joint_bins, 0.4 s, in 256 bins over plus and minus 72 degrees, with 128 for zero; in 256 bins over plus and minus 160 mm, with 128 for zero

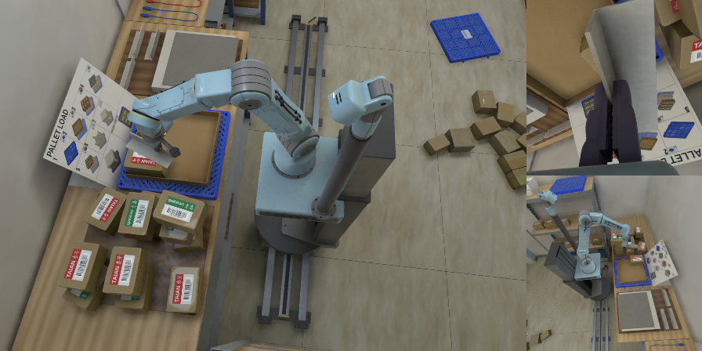R joints -37 19 -31 109 -2 59 6, 508 104 311, 9 2 -100, 36 93 5, 2. Torso joints 591. Base. Camera 118 622 1391, 4 -39 -92, -99 -10 0

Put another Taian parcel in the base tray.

100 131 124 126 131 118 186 0 128 128 128 128
